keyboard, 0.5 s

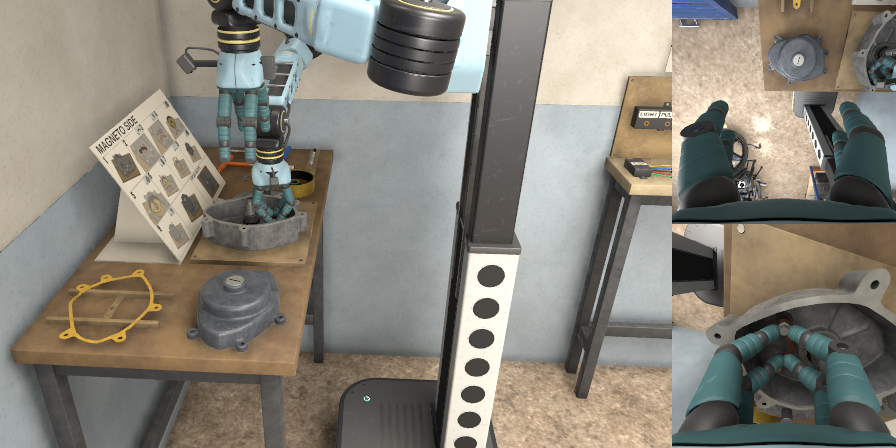R -138 611 1179, 1 100 1, -98 1 -19, 5, tips 19 -11 131, 19 11 130, -19 6 130, -19 -6 130. L -136 311 855, 0 100 0, 6 0 100, 112, tips 19 66 131, 19 -66 131, -19 -66 131, -19 66 131. Base. Camera 1520, 0 47 88, 100 0 0

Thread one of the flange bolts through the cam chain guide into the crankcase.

R> r1 z12 thumb 0 -12 2 index 1 16 4 middle 0 16 3 ring 0 -13 3
